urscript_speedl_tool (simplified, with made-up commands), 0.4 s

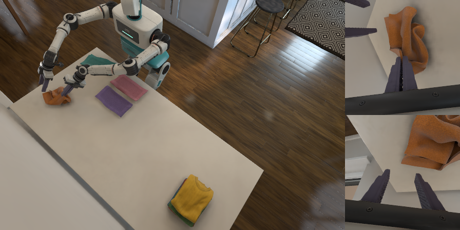R -792 1251 855, -47 83 -30, 51 -2 -86, 60. L -638 1255 802, -67 66 -32, 60 75 28, 3. Base. Camera 2128, 8 88 47, 100 -9 0

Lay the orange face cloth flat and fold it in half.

right: speedl(in_tool([0.010, 0.013, 0.037, -0.04, -0.08, 0.00]), a=5)
right: rq_move(136)
left: speedl(in_tool([-0.029, -0.009, -0.009, -0.08, 0.30, 0.27]), a=5)
left: rq_move(254)
set_base([0.000, 0.000, 0.000])
